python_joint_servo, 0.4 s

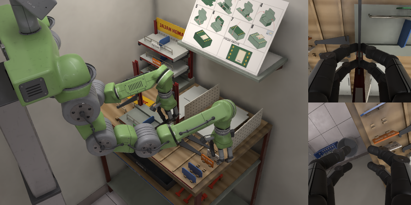R joints 14 12 40 54 128 135 38, 559 -322 976, -1 -2 -100, 21 98 -2, 30, tips 19 -23 146, 18 23 146, -18 23 147, -18 -23 146. L joints -31 -1 54 58 125 138 79, 490 -34 1007, 8 1 -100, -20 98 -1, 0, tips 19 6 146, 18 -8 146, -18 -7 146, -18 6 145. Torso joints 833. Base. Camera -83 -1019 2062, 35 68 -64, 86 -50 -6
right.servo_j([0.240, 0.209, 0.697, 0.946, 2.239, 2.352, 0.663])
right.gripper.move(0.030)
right.move_thumb(0.019, -0.023, 0.146)
right.move_index(0.018, 0.023, 0.146)
right.move_middle(-0.018, 0.023, 0.147)
right.move_ring(-0.018, -0.023, 0.146)
left.servo_j([-0.541, -0.011, 0.947, 1.011, 2.176, 2.407, 1.382])
left.gripper.move(0.000)
left.move_thumb(0.019, 0.006, 0.146)
left.move_index(0.018, -0.008, 0.146)
left.move_middle(-0.018, -0.007, 0.146)
left.move_ring(-0.018, 0.006, 0.145)
torso.move(0.833)
base.move(0.000, 0.000, 0.000)

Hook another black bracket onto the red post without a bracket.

right.move_thumb(0.019, -0.023, 0.147)
left.servo_j([-0.540, -0.007, 0.925, 1.017, 2.192, 2.385, 1.398])
left.move_thumb(0.019, -0.020, 0.130)
left.move_index(0.018, 0.029, 0.121)
left.move_middle(-0.018, 0.027, 0.122)
left.move_ring(-0.018, -0.025, 0.125)
